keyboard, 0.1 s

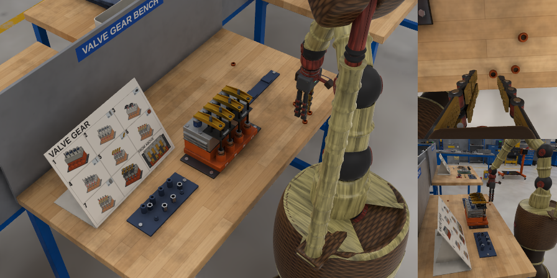R 320 1376 1461, -1 100 0, 60 1 80, 37. Base. Camera 1451, -2 72 69, 100 2 0

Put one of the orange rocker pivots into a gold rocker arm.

> d3 f5 w1
